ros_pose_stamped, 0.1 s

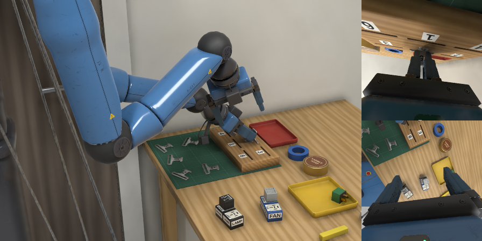R 477 34 253, 36 31 -88, 93 -14 33, 94. L 583 281 49, 74 10 -66, -14 99 0, 12. Camera 74 -1247 895, 17 88 -44, 98 -21 -4
right_pose: {position: {x: 0.4765, y: 0.0342, z: 0.2529}, orientation: {x: 0.715, y: 0.654, z: 0.245, w: 0.008}}
right_gripper: {position: 0.0940}
left_pose: {position: {x: 0.5834, y: 0.2812, z: 0.0493}, orientation: {x: -0.061, y: 0.909, z: 0.029, w: 0.411}}
left_gripper: {position: 0.0123}

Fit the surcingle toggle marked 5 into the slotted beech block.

right_pose: {position: {x: 0.4766, y: 0.0342, z: 0.2529}, orientation: {x: 0.715, y: 0.654, z: 0.246, w: 0.008}}
left_pose: {position: {x: 0.5831, y: 0.2813, z: 0.0479}, orientation: {x: -0.063, y: 0.930, z: 0.025, w: 0.361}}
left_gripper: {position: 0.0080}
